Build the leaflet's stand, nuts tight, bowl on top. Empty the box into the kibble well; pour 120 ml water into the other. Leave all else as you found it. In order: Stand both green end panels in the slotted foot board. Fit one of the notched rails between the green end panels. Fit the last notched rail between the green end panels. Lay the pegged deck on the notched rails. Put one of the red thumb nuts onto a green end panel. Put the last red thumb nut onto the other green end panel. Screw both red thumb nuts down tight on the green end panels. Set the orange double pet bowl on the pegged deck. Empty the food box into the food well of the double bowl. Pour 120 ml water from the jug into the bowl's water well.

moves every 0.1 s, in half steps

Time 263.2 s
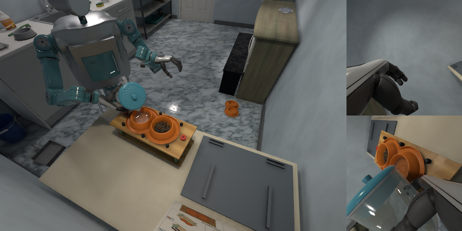C549 R435641400579499561534585459096t513483621i522611622m503609624e330650413 L499638446556577470419559499052t515487624i521420625m504420625e462667513

R498500502489500491500
R498498502487500491500
R498498502489500493500
R498498502491500495500
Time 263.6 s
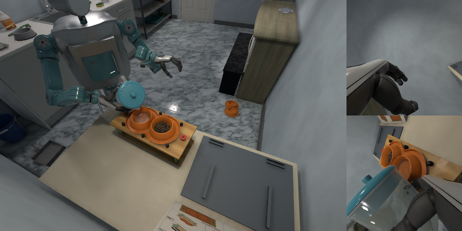C549 R435641400579499562538579452096t513483621i522611622m503609624e328652414 L499638446556577470419559499052t515487624i521420625m504420625e462667513

R500498502495500494500
R500498500498500496500
hold
hold
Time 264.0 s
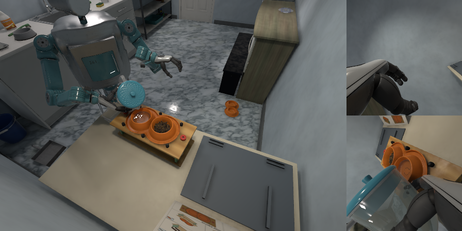C549 R435641400579499562540577450096t513483621i522611622m503609624e327653415 L499638446556577470419559499052t515487624i521420625m504420625e462667513

hold
hold
hold
hold
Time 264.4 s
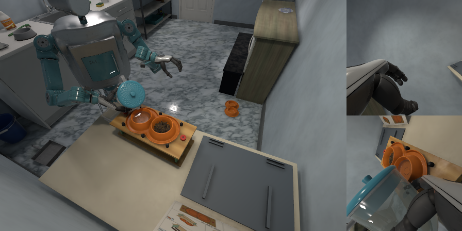C549 R435641400579499562540577450096t513483621i522611622m503609624e327653415 L499638446556577470419559499052t515487624i521420625m504420625e462667513

hold
hold
hold
hold
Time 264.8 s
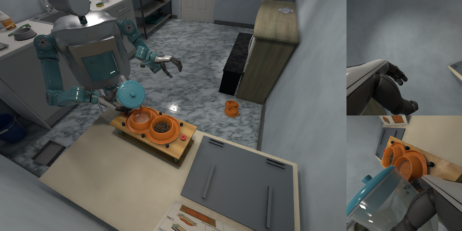C549 R435641400579499562540577450096t513483621i522611622m503609624e327653415 L499638446556577470419559499052t515487624i521420625m504420625e462667513

hold
hold
hold
hold
